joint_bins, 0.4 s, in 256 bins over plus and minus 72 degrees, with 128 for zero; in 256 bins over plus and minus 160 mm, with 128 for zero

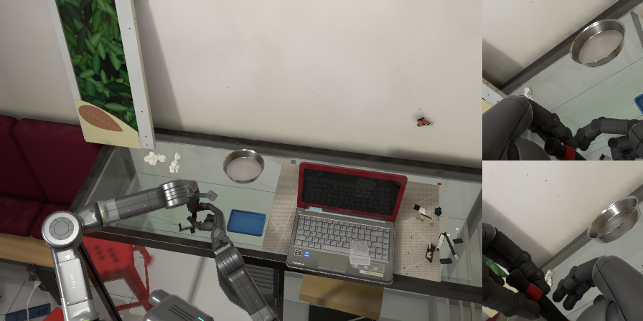R joints 36 -1 -40 93 4 -38 103, 565 147 82, 30 94 -14, 95 -30 0, 32, tips 15 23 124, 24 70 125, 6 70 125, -10 41 64, -22 40 58. L joints 121 32 -114 93 80 -67 71, 564 150 124, 0 0 -100, -99 -14 0, 8, tips 14 -34 124, 25 -58 126, 6 -57 125, -10 -43 56, -22 -42 51. Torso joints 372. Camera -336 -265 1422, 64 18 -75, 21 -98 -5

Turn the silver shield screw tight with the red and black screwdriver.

126 138 129 140 133 125 126 86 128 128 128 128 128 128 128 128 128 128 127 129 128 127 129 128 128 128 128 128 128 128 0 128 128 128 128 128 128 128 128 128 128 128 128 128 128 128 128
